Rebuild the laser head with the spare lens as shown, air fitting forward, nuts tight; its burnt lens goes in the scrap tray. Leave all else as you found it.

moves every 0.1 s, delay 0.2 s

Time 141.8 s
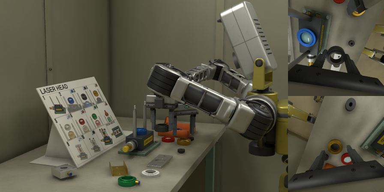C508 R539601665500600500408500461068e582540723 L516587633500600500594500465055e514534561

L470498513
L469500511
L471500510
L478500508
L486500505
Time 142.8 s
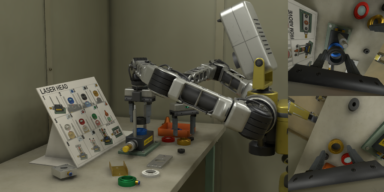C508 R540601665500600500409500458068e582540723 L496584645500600501594500465055e515537576

R500508500 L500504500
R500512500 L500508501
R500515499 L500511501
R500514499 L500511500
R500512500 L500509500e499501499
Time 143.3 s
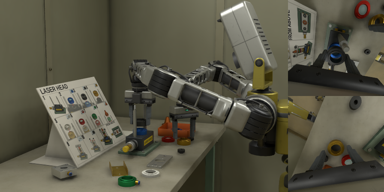C508 R540605665500600500409500459068e581541724 L496586646500600500594500465055e514538576

R500508500 L500506500e500499500
R500505500 L500503501
hold
R500501500 L500500500
hold
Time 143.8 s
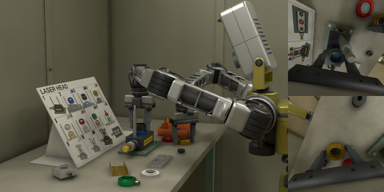C508 R540610665500600500409500458068e580544724 L495590646500600500594500465055e514539576

hold
R500500500500500500460 L500500500500500500511
R500500500500500500460
R500500500500500500460
R500500500500500500490
R500500500500500500490
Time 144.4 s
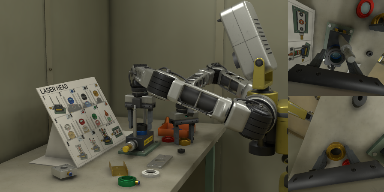C508 R540610665500600500409500458055e580544724 L495590646500600500594500465066e514539576

R500500500500500500490
L500498500
R500499500 L500491500
R500498500 L500484500
R500493500 L501481500
R500487500 L501483500
R500484500 L500489500
R500485500
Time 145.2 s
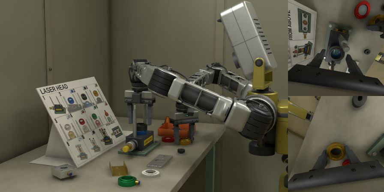C508 R540608665500600500409500458055e580543724 L496584646500600500594500465066e515536577

R500490500
hold
hold
hold
L505500498
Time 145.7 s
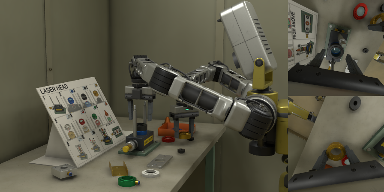C508 R540603665500600500409500458055e581541724 L496582646500600500594500465066e515536577

L512500495
L522499492
L529500489e500492483
L533500486500501499500e501491481
L532500483500502499500e501493479
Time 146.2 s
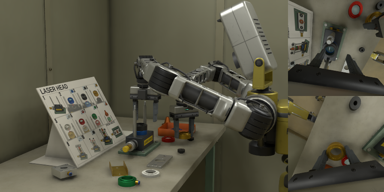C508 R540603665500600500409500458055e581541724 L504582643499600500594501465066e515534572

L525502476500505500500
R499499499500501500500 L516504468500508500500
R496496495500504500500 L505507460500511499500
R492493490500508500500 L497510456499514499500
R485489482500515500500e484487483 L493513454499515499500e501512456
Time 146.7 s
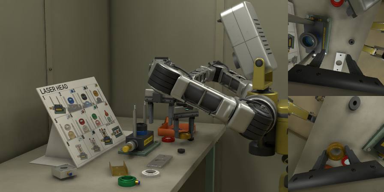C508 R539603664500600500408500461055e580541723 L515584628499600500589501455066e514534555

R479486475500520500500e479484476 L492514455500515500500e504512456
R477483470500523500500 L491514455500515500500
R476481469500525500500 L491514455499515500500
R476478470500525501500 L491514455499515500500
R477475471500523501500 L492513455500515500500
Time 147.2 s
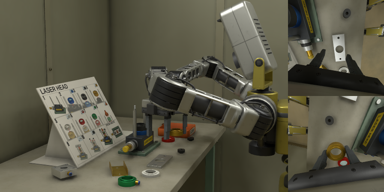C508 R528595651501600500400501497055e569534710 L510591603500600500573500431066e516542531

R476474475500521501500 L493513455500515500500e519516462
R474476481500518500500 L493512455499515500500e522514463
R472482491500512500500 L493512457499514500500
R470489499500507501500 L493512460499513500500
R470495506 L494509470500510500500
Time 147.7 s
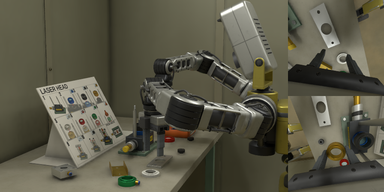C508 R514583640501600500405500532055e562528694 L506598579500600500551500414066e527551510

R470498510500501500500 L496506481500507500500
R471500512 L499503491
R473500510 L500501497
R480499507
R487499505
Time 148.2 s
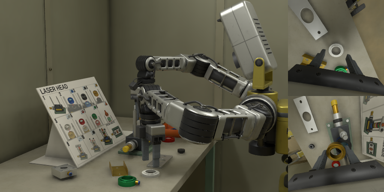C508 R499582645501600500406501535055e556533687 L504601570500600500541500409066e533556504

R494499503
hold
hold
R500501500 L500503500
R500502500 L500507500
R500504499 L500512500
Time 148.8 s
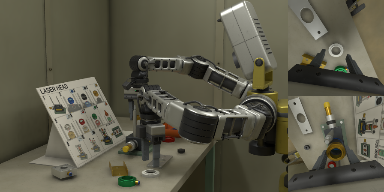C508 R495582646500600500406500535055e555534686 L504601570500600500542500409066e533556504

R500505499 L500515500
R500505500 L500514500
R500504500 L500512500
R500502500 L500508500
R500501500 L500505499
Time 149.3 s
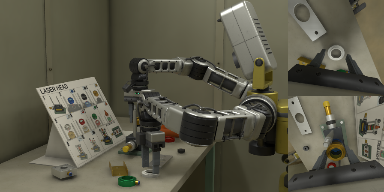C508 R495585646500600500406500535055e554535686 L504608570500600500542500409066e533558503

hold
R501500500 L500501500
hold
hold
R500500500
